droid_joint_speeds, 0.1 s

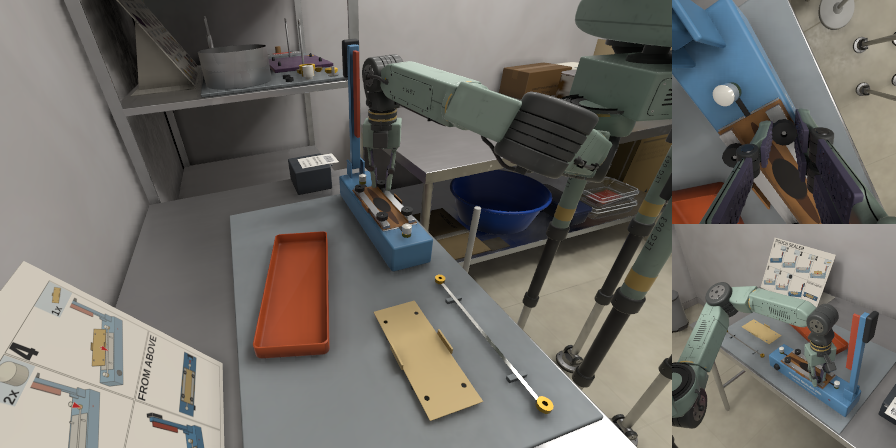R joints -50 110 77 113 66 94 37, 642 -82 906, 0 0 -100, -97 23 0, 22. Torso joints 562. Base. Camera 749 674 1281, 2 -84 -55, -100 2 -6

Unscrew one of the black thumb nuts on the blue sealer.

[0.07, -0.29, -0.17, -0.02, 0.18, 0.28, -1.41, 0.72, -0.006, 0.000, 0.000, 0.00]
